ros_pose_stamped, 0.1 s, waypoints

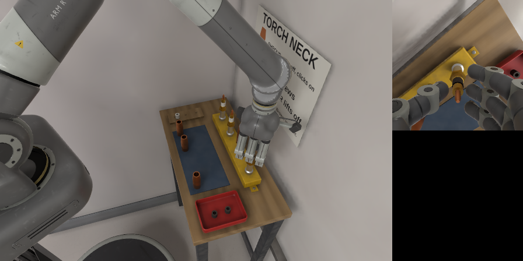R 577 -211 1005, 0 0 -100, -95 -32 0, 24, tips 0 -25 176, 30 22 178, 0 22 178, -30 22 178. Base. Camera 126 -442 1611, 47 50 -73, 71 -71 -3
pose: {position: {x: 0.5771, y: -0.2113, z: 1.0050}, orientation: {x: 0.812, y: -0.583, z: -0.003, w: 0.000}}
gripper: {position: 0.0238}
thumb: {thumb_x: 0.0000, thumb_y: -0.0250, thumb_z: 0.1756}
index: {index_x: 0.0303, index_y: 0.0221, index_z: 0.1780}
middle: {middle_x: 0.0000, middle_y: 0.0221, middle_z: 0.1782}
ring: {ring_x: -0.0303, ring_y: 0.0220, ring_z: 0.1778}
base: {forward: 0.0000, left: 0.0000, turn_left: 0.000}

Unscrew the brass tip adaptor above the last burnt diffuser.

pose: {position: {x: 0.5767, y: -0.2110, z: 1.0040}, orientation: {x: 0.725, y: -0.689, z: -0.002, w: 0.003}}
gripper: {position: 0.0112}
thumb: {thumb_x: 0.0000, thumb_y: -0.0153, thumb_z: 0.1756}
index: {index_x: 0.0303, index_y: 0.0174, index_z: 0.1780}
middle: {middle_x: 0.0000, middle_y: 0.0178, middle_z: 0.1782}
ring: {ring_x: -0.0303, ring_y: 0.0183, ring_z: 0.1778}
